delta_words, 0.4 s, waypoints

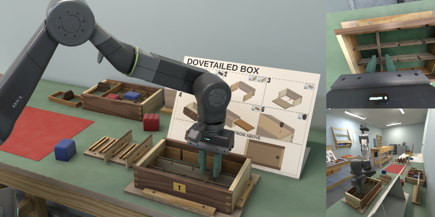R 110 600 898, 0 100 0, -88 0 47, 26. Base. Camera 1504, -1 42 91, 100 2 0

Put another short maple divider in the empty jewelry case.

R left 107 up 36 away 96 tipaway 0 B500500500
